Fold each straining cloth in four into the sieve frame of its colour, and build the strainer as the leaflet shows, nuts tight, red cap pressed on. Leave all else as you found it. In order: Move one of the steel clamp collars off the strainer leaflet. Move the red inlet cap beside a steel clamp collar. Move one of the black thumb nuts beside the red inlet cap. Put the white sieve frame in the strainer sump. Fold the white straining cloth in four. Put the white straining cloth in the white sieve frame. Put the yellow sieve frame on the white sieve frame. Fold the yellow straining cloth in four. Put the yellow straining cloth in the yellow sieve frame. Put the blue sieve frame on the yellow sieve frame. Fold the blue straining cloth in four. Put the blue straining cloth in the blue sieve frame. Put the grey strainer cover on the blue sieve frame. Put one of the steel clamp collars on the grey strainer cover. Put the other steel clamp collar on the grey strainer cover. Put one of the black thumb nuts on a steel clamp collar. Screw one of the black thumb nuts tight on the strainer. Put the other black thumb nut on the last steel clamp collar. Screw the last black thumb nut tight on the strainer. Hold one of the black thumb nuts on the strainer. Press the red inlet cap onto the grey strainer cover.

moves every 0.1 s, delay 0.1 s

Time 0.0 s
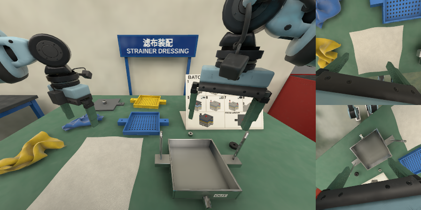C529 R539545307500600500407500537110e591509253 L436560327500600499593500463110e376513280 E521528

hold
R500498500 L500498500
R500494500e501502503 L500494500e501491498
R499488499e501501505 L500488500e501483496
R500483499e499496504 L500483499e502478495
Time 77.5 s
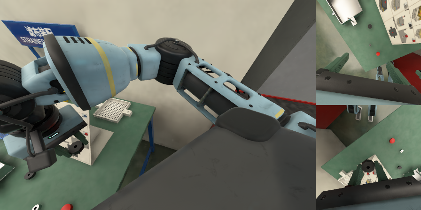C546 R442585280494600505439500420035e508537322 L374559254500600499585500552110e386500178 E468546

R492540480500497500500
R493544485
R493547489
R494549490
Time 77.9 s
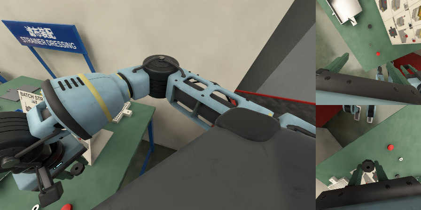C546 R439604272494600504442500419035e502547318 L374559254500600499585500552110e386500178 E468546

R494549490
R494548490
R495548492
R497549494
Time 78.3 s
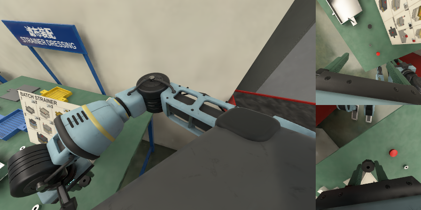C546 R437623269494600504442500419035e500556315 L374559254500600499585500552110e386500178 E468546

R498549497
R499542499
R500534500
R500524500
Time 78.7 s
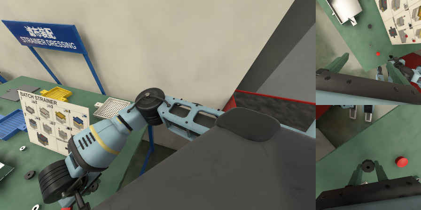C546 R436644267494600504442500419035e498569310 L374559254500600499585500552110e386500178 E468546

R500515499
R500507500
R500502500
hold
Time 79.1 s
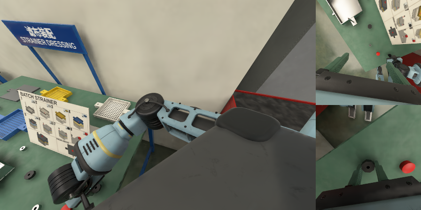C546 R436649267494600504442500419035e498571309 L374559254500600499585500552110e386500178 E468546

hold
R500501500
R500502500
R500504500
R500504500
R500504500
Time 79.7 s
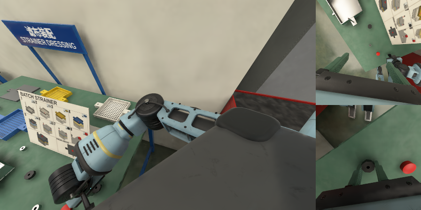C546 R436649267494600504442500419035e498572309 L374559254501600499585500552110e386500178 E468546

R500500500
hold
hold
hold
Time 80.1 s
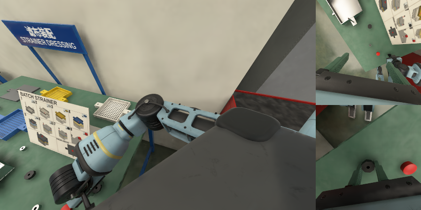C546 R436650267494600504442500419035e498572309 L374559254501600499585500552110e386501178 E468546

hold
hold
R500500500500500500523
hold
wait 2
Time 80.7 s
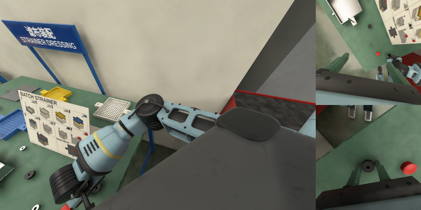C546 R436650267494600504442500419049e498572309 L374559254501600499585500552110e386500178 E468546

hold
hold
R500493500
R500484500
R501473500
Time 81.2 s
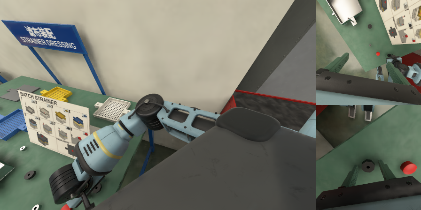C546 R436649267494600504442500419058e498571309 L374559254501600499585500552110e386500178 E468546

R501465499
R502458500
R502454501
R503451504
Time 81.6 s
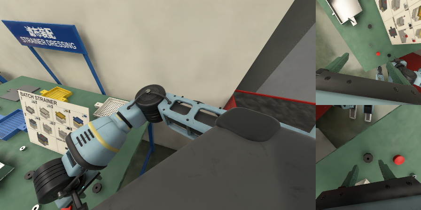C546 R437632267494600504442500419058e499560313 L374559254501600499585500552110e386500178 E468546

R503451506
R504452507
R505452508
R505452510
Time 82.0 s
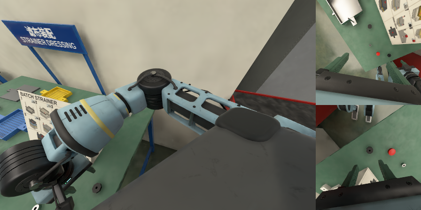C546 R438613269494600504442500419058e500551316 L374559254501600499585500552110e386501178 E468546

R505452510
R505452510
R505453511
R505457516
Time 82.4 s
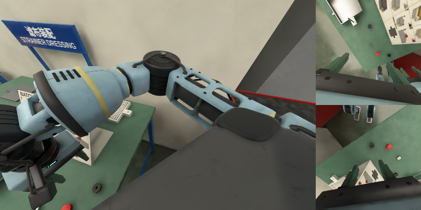C546 R441589274494600504442500419058e505537319 L374559254501600499585500552110e386501178 E468546

R506464522
R506473530500501499500
R506480537
R506486543499502499500
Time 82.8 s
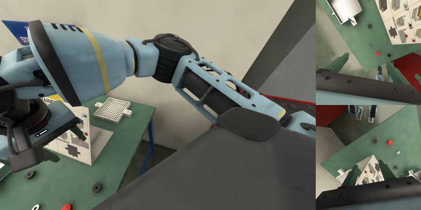C546 R443574285494600504441500419058e512532324 L374559254501600499585500552110e386501178 E468546

R506489547499502499500
R507492549499502498500
R506492547
R505493541500501499500
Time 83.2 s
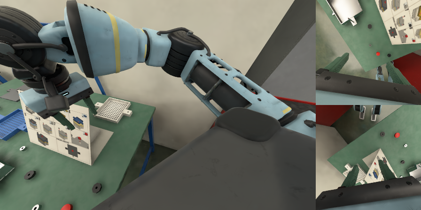C546 R446570303496600503439500421058e518532328 L374559254501600499585500552110e386501178 E468546

R505494533500501499500e511493504
R503496523e509490502
R502497515500501500500e506492501
R501499508e503495500
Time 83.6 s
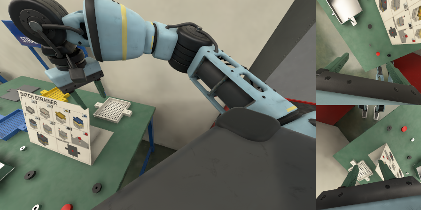C546 R448567318497600502438500421058e524529330 L374559254501600499585500552110e386501178 E468546

hold
hold
hold
B501500500
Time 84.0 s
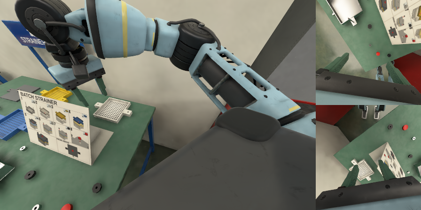C546 R448567320497600502438500422058e524528330 L374560254501600499585500552110e386501179 E468546

B509498500
B523494500
B538490500
B547488499
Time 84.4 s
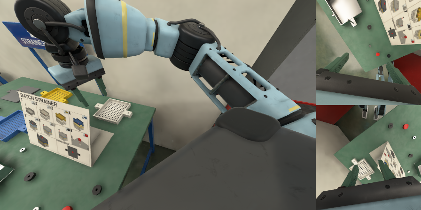C546 R448567320497600503438501422058e522528334 L374559254500600500585500552110e385501183 E468546

B549488499
B542489500
B529492500
B513497501
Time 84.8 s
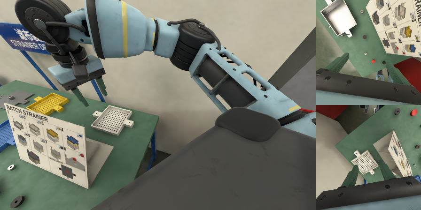C547 R448568320498600502438500422058e524528328 L374560254501600499585500552110e386500177 E468546

B505499509
B507499526
B514498543
B520498553
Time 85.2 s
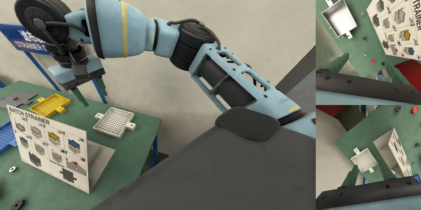C546 R448567320497600503438500422058e520528332 L374559254500600500585500552110e386501178 E468546

B521498552
B518498543
B510498526
hold
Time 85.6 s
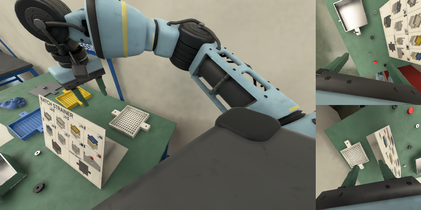C546 R448568320498600502438500422058e524528330 L374560254501600499585500552110e387500177 E468546

hold
hold
hold
hold
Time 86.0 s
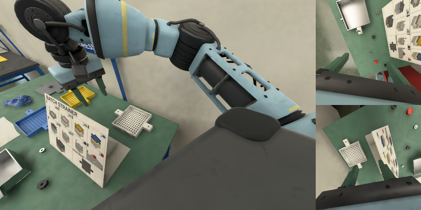C546 R448567320497600502438500422058e523528330 L374559254500600499585500552110e386501179 E468546

R500506504500499500493
R502512507500498500500
R502519512499496499500
R502525517499495499493
